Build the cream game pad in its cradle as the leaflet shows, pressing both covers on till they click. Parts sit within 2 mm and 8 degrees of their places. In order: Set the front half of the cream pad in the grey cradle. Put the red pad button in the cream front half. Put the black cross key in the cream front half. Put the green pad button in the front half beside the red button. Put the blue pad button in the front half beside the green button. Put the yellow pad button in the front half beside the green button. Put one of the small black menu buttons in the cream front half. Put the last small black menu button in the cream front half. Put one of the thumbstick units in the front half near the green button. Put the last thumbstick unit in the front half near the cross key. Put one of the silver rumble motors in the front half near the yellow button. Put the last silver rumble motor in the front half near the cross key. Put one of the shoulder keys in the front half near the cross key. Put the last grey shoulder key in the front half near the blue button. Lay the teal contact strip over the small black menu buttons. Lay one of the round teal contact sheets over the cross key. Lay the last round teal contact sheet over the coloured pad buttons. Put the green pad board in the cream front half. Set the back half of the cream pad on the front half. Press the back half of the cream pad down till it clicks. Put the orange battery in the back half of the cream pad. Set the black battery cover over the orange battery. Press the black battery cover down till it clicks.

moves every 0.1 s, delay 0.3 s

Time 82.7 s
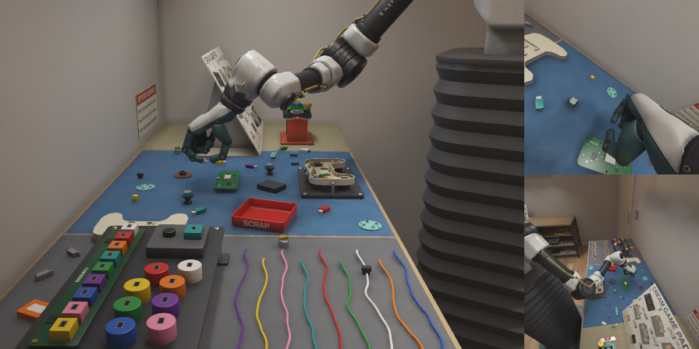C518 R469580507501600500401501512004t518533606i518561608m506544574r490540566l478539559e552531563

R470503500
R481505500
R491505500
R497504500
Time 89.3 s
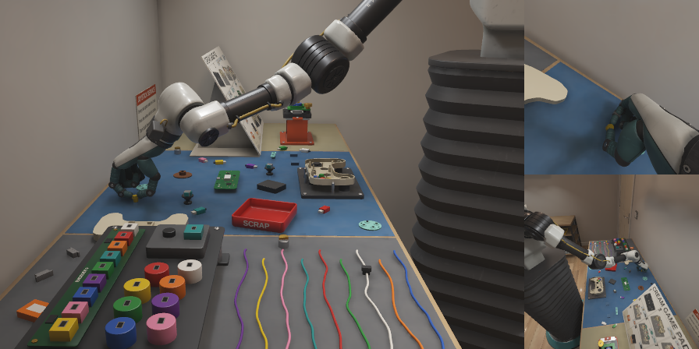C518 R436594488500600500401500513002t518534606i519557608m506544570r490541562l478540556e533528517

R502478501
R501478500
R502484500
R501488500
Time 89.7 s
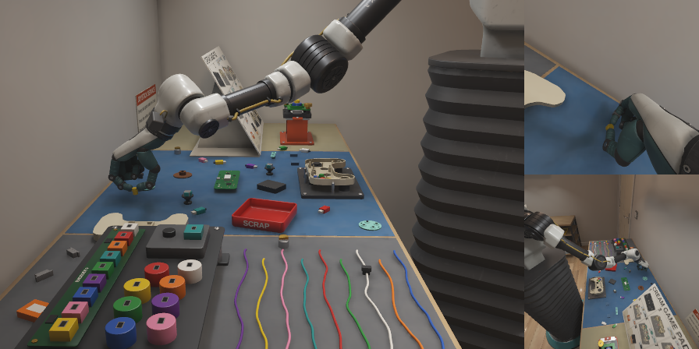C518 R436589488500600500401500513002t518534606i519557608m506544569r490541562l478540556e533528520

R501491500
hold
hold
hold
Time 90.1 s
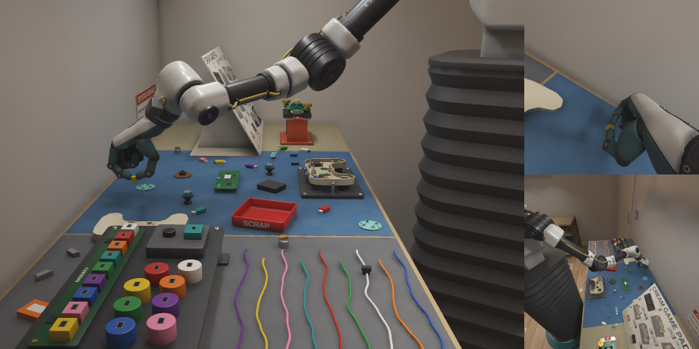C518 R436583488500600500401500513002t518534606i519557608m506544569r490541562l478540556e533527524

hold
B496506500
B490516500
B483528500
B478536500
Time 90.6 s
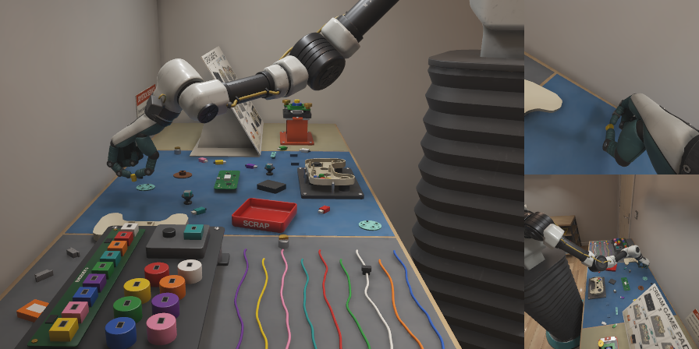C518 R436583488500600500401500513002t518534606i519557608m506544569r490541562l478540556e532527524

B473543500
B470547500
B470547500
B473544500
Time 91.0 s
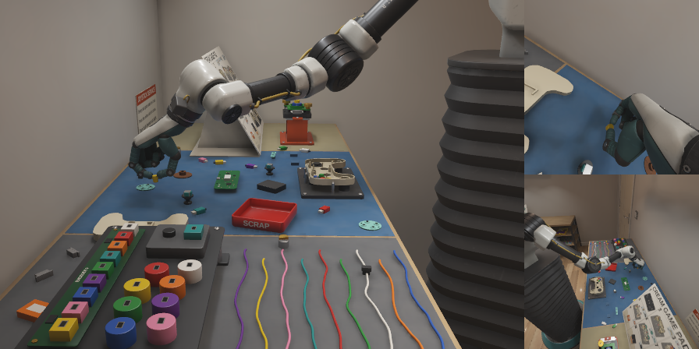C518 R450583488500600500401500513002t518534606i519557608m506544569r490541562l478540556e544527525

B478537500
B483528500
R498500499 B490516500
hold
